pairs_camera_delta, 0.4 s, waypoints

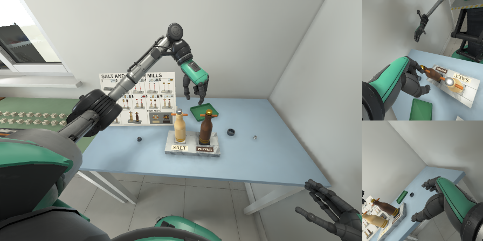R 363 220 345, -63 -41 66, 77 -46 44, 90, tips 15 -5 124, 21 100 126, 4 99 125, -12 100 122, -28 99 105. L 51 -84 477, 3 72 70, -76 -43 48, 25, tips 15 -19 124, 15 -75 126, 6 -44 74, -10 -40 66, -22 -39 60. Base. Head 21 40. Camera 531, -3 -72 -70

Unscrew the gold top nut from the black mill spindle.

R: position x=+0 y=+0 z=+1 grip=-1 thumb thumb_x=+0 thumb_y=+0 thumb_z=+0 index index_x=+0 index_y=+0 index_z=+0 middle middle_x=+0 middle_y=+0 middle_z=+0 ring ring_x=+0 ring_y=+0 ring_z=+0 little little_x=+0 little_y=+1 little_z=+0 | L: position x=+0 y=+0 z=+1 rotation rx=+0.0 ry=+0.0 rz=-0.1 grip=-1 thumb thumb_x=+0 thumb_y=+0 thumb_z=+0 index index_x=+0 index_y=+0 index_z=+0 middle middle_x=+0 middle_y=+0 middle_z=+1 ring ring_x=+0 ring_y=+0 ring_z=-1 little little_x=+0 little_y=+0 little_z=+0 | base forward=-18 left=+4 turn_left=-6.5 | head pan=-0.1 tilt=+0.0
